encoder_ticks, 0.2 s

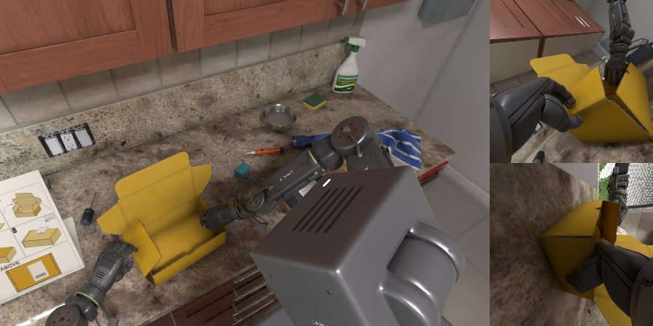R joints 93 37 -135 104 -19 -16 56, 527 -90 30, 65 1 -76, -3 100 -1, 3, tips 7 33 102, 14 48 104, 3 49 104, -11 49 102, -23 49 91. L joints 12 47 -29 97 137 -31 -91, 511 158 85, 41 -63 -66, -39 53 -75, 25, tips 13 -21 104, 17 -60 105, 3 -57 105, -11 -58 102, -23 -59 92. Torso joints 837. Base. Camera 43 165 868, 55 -42 -73, -57 -82 4
3101,2469,515,3233,1832,1871,2687,3,7,33,102,14,48,104,3,49,104,-11,49,102,-23,49,91,2182,2584,1722,3148,3603,1694,1015,25,13,-21,104,17,-60,105,3,-57,105,-11,-58,102,-23,-59,92,837,0,0,2048

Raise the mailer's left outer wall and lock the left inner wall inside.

3086,2467,524,3216,1825,1880,2690,0,18,64,83,17,32,96,3,41,101,-10,45,100,-23,47,91,2211,2604,1651,3197,3542,1805,1075,24,13,-21,104,18,-60,106,3,-57,105,-11,-58,102,-23,-59,92,836,0,0,2048
